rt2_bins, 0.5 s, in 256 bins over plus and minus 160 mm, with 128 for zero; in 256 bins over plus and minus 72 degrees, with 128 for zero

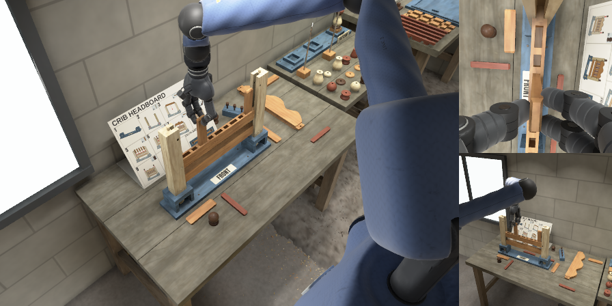R 753 -398 1055, -1 1 -100, 100 -10 -1, 6, tips 0 -15 176, 15 14 178, -15 14 178. Base. Camera 106 260 1889, 42 -53 -74, -78 -63 1

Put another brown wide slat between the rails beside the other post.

0 132 164 139 128 128 128 255 128 128 128 128 128 128 128 128 128 128 128 128
